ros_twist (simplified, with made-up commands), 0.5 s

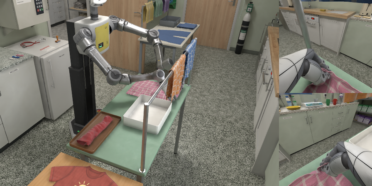R 823 -109 852, 31 45 -84, 61 -77 -18, 0, tips 18 46 134, 26 56 136, 6 50 134, -12 54 132. L 823 93 853, 31 -45 -84, -62 -77 19, 0, tips 18 -45 134, 26 -55 136, 7 -54 137, -12 -53 132. Base. Camera 1157 -1700 1847, -32 80 -51, 92 39 4

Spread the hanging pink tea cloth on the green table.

right_twist: {linear: {x: 0.001, y: 0.000, z: 0.000}, angular: {x: 0.00, y: 0.00, z: 0.00}}
right_gripper: {position: 0.057}
right_thumb: {thumb_x: -0.010, thumb_y: -0.084, thumb_z: 0.011}
right_index: {index_x: 0.003, index_y: 0.073, index_z: 0.004}
right_middle: {middle_x: 0.000, middle_y: 0.062, middle_z: 0.002}
right_ring: {ring_x: 0.000, ring_y: 0.049, ring_z: -0.003}
left_twist: {linear: {x: 0.001, y: 0.000, z: 0.000}, angular: {x: 0.00, y: 0.00, z: 0.00}}
left_gripper: {position: 0.057}
left_thumb: {thumb_x: -0.011, thumb_y: 0.083, thumb_z: 0.012}
left_index: {index_x: 0.002, index_y: -0.070, index_z: 0.004}
left_middle: {middle_x: 0.000, middle_y: -0.063, middle_z: 0.002}
left_ring: {ring_x: 0.000, ring_y: -0.050, ring_z: -0.002}
cmd_vel: {linear: {x: 0.000, y: 0.000}, angular: {z: 0.000}}
